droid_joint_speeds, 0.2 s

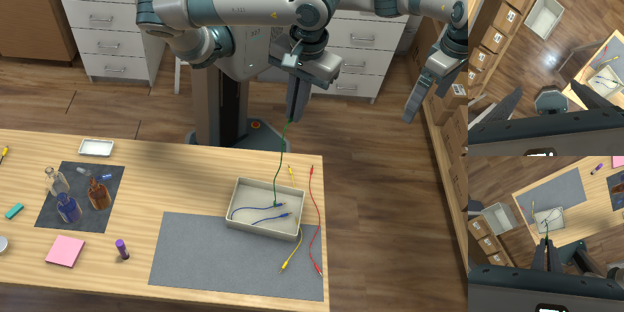R joints -27 146 48 72 135 -105 102, 564 -343 400, 2 -1 -100, -97 -24 -1, 7. L joints 119 -8 -87 26 -76 115 -142, 698 -10 322, 0 0 -100, 0 -100 0, 128. Torso joints 562. Camera 938 -839 1041, -46 40 -80, 64 77 2

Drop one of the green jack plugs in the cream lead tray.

[-0.29, 0.00, 0.52, -0.06, -0.28, -0.08, 0.11, 1.00, -0.01, 0.02, 0.00, 0.04, 0.00, -0.01, 0.03, 0.00, 0.005]
